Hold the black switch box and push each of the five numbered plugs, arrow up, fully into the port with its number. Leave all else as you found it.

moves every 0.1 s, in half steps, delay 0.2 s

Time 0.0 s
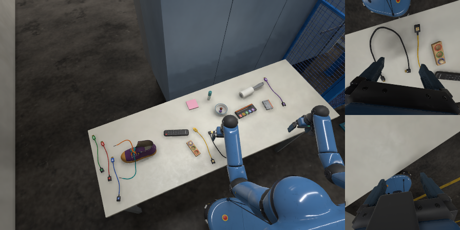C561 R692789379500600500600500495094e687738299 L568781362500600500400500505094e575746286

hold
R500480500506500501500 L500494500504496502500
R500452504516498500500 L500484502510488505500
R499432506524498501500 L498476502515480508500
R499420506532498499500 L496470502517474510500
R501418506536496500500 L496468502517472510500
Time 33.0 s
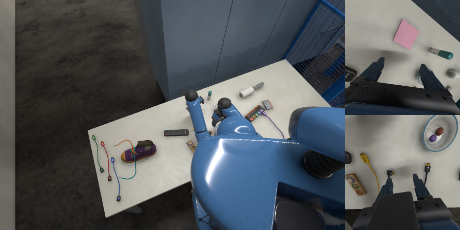C561 R565791395500600500584500554056e611744331 L532790425520595524577470556094e540767341

B490512532
L508498501
hold
hold
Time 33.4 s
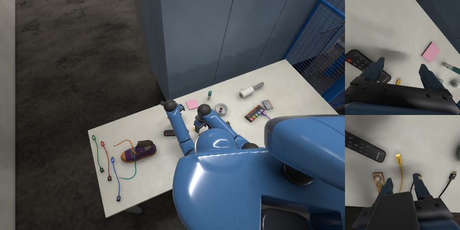C561 R538791386501600500576499565056e595743329 L501791411519595527568468566094e524767330

hold
hold
hold
hold
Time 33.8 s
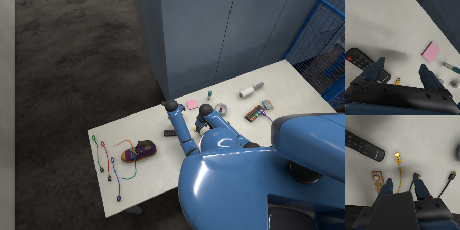C561 R541791386500600500576500565056e595744330 L504791412517595526569469566094e524767330

hold
hold
hold
R498516500
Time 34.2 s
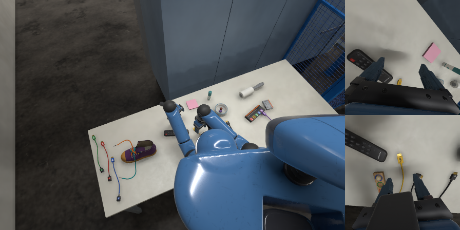C561 R539791386501600500576500565056e595744329 L502791411518595527568469566094e523767330

R494532497500502500500
R494538495500504500500
R496534498
R500520500
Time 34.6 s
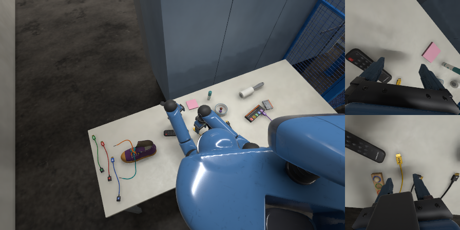C561 R539795386500600500577500564056e595744329 L503791412518595526568469566094e524767330

hold
hold
hold
hold
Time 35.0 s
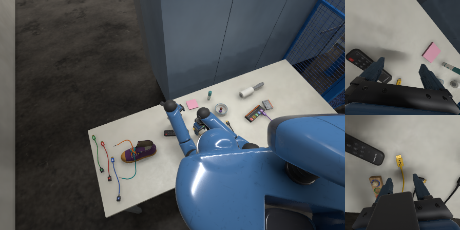C561 R539799386500600500577500563056e595744329 L503791412518595526568469566094e524767330

hold
R500500498
hold
R498498498
hold
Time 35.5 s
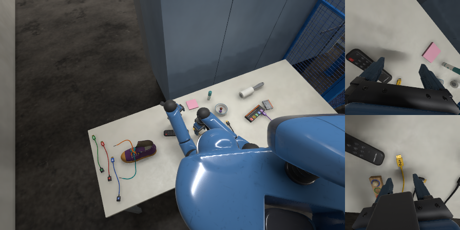C561 R539800385500600500577500563056e595744329 L502791412518595526568469566094e524767330

hold
R500500500
R500508502500500500460
R500518502498498502460
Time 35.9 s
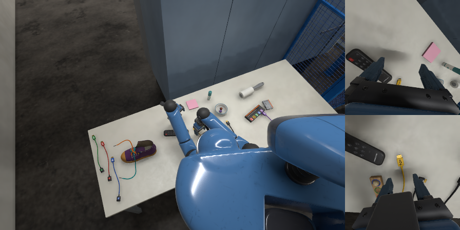C561 R539799385500600500577500563056e595744329 L502791411518595527568469566094e524767330

R500532504496498504460
R497544506497498506467
R497544506498498504500
R498536504
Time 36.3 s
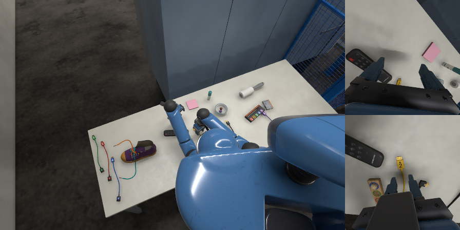C561 R538806386498600498576503564019e595743330 L502791412518595527568469566094e524767330

R496522504
R493510507
R493500507
R496500504500500500486
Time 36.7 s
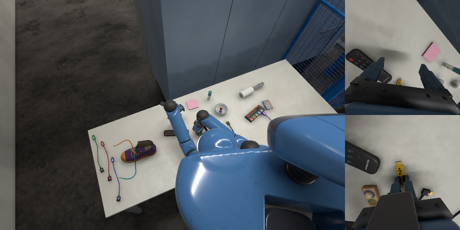C561 R538812387498600497576504565014e594741332 L502791412518595527568469566094e524767330

hold
hold
hold
hold
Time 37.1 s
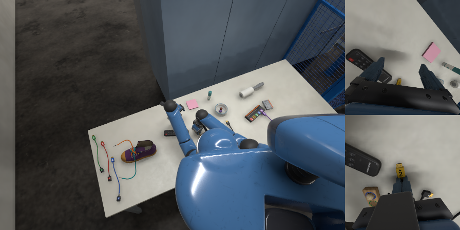C561 R537812388497600497576504565006e593739333 L502791412518595526568469566094e524767330

hold
R504472504502500502500
R507442509506500505500
R509418509507500507500
R511404511507500507500 L506498501
R512398515511498507500 L529498507
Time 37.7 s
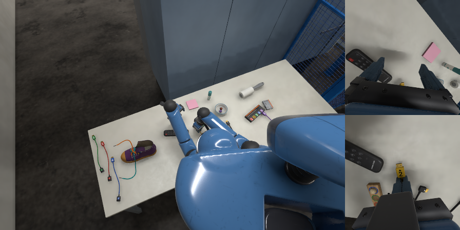C561 R537803389495600500576504565006e595742331 L502791412518595526568469566094e524767330

R512398517515498508500 L557500514
R514398518521500508500 L582500521498500498500
R516398518525500509500 L600500525497500494500
R526400517527498509500 L606498525495500491500
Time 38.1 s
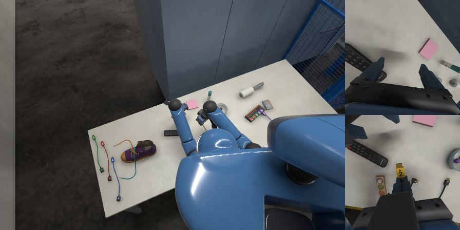C561 R540781393488599511575502566006e598745330 L511791414518595526568469566094e526768330

R539404516531498509500 L606498525491502491500
R553414516533500508500 L606498525489502489500
R565424513534500506500 L606498523487502487500
R580440508530500501500 L606498523485502486500
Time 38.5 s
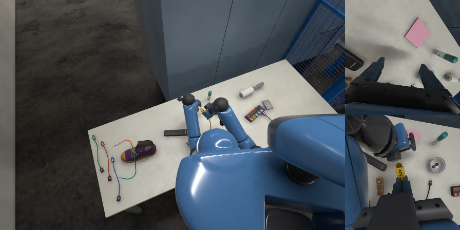C561 R547759396481593532575493566006e601749328 L534791420523595521567469567094e531767334

R592454506528502499500 L608498523483502486500
R600470502525502495500 L608498521481504486500
R605484499521500492500 L606498521477504486500
R607494497517500490500 L604498521473502489500
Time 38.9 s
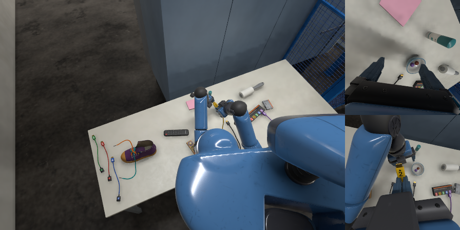C561 R568746398480582554575477562006e612757322 L561790425534594507565471570094e538762346

R607498495515500488500 L602496521471502491500
R607500495511500487500 L593496518468502495500
R607500495509500487500 L579498514468502501500
R605500493507500489500 L555498510471500505500
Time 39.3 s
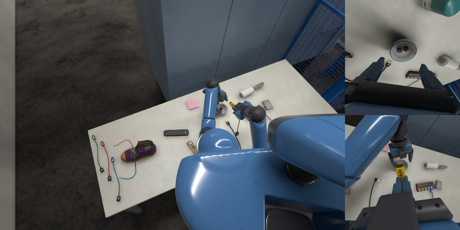C561 R588745397485576563573465559006e620762317 L581790429540591488565481574094e544755357

R603500493507500491500 L534496504477500506500
R603500493505500490500 L514496501488500503500
R601498492503500492500 L504496500496500502500
R587498491499498494500 L498498500
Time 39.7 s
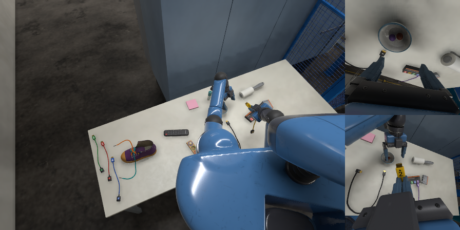C561 R612745396491574567569457557006e631766312 L593790431537588469565499576094e551742370

R567502493494500495500
R537502496
hold
hold
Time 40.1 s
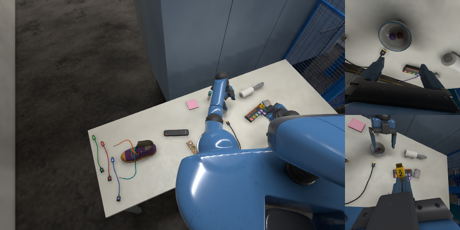C561 R630745394493575566567455559006e638767310 L593790431536588469565500576094e552740372

R498498500
hold
hold
hold
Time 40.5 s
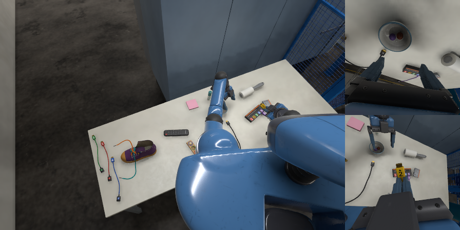C561 R629745394493575566567455558006e638767311 L592790431536588469565500576094e552740372

L500498498
hold
hold
hold
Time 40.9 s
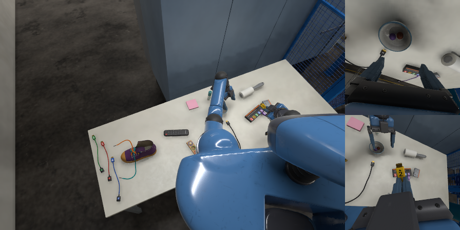C561 R630745394493575566567455559006e638767311 L592790431536588469565500576094e552741371

hold
hold
B500500499
B503496489
B508490472
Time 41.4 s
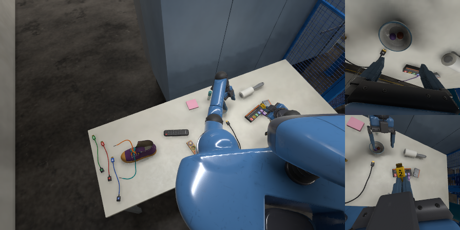C561 R630745394493575566567455559006e638767311 L592790431536588469565500576094e552741371

B512484457
B514480449
B514481452
B511486464
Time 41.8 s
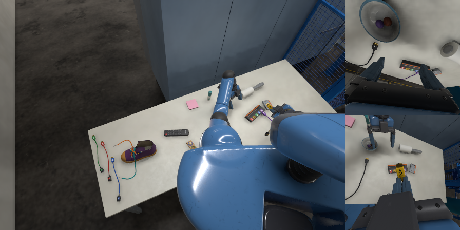C561 R642745392499575566572454553006e645767308 L608789432534588466571499570094e564741376

B505493482
hold
hold
hold
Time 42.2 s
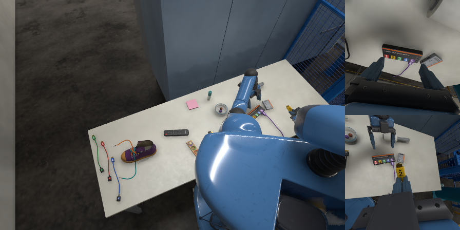C561 R665746388505575566577456545006e656767304 L635790431529588463578501562094e583741380

hold
hold
hold
hold
